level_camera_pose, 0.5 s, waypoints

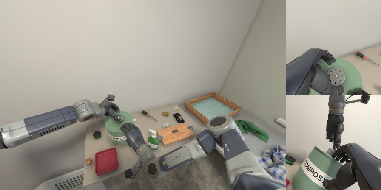R -96 541 383, -47 59 66, -34 -81 47, 61, tips 15 8 125, 21 85 125, 4 85 125, -12 86 122, -27 88 109. L -145 471 465, 49 86 15, 30 0 -95, 67, tips 15 -6 124, 23 -87 125, 6 -88 125, -10 -40 66, -22 -39 59. Base. Camera 657, 0 58 82, 100 0 0
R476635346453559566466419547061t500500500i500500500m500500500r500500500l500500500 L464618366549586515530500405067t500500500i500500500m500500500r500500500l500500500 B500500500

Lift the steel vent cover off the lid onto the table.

R476638346454561564464421550046i500493500m500483498 L464624366549586515530500405061t500495500i500504500m500504500
